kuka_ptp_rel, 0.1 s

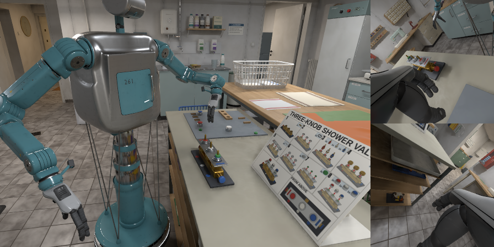R joints -28 48 9 102 45 -36 4, 331 -461 798, 0 0 -100, 100 0 0, 96, tips 15 -12 123, 21 106 124, 4 106 125. L joints -12 57 8 112 87 -69 -56, 336 346 919, 1 -1 -100, -41 91 -1, 34, tips 15 -22 125, 24 -71 125, 7 -71 126. Torso joints 378. Base. Camera 915 -680 1337, -56 75 -36, 80 60 1

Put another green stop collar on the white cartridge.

L: PTP_REL {A1 -6.59, A2 -1.97, A3 5.11, A4 0.91, A5 0.47, A6 0.07, A7 -3.50}
L: GRIP(34.2)
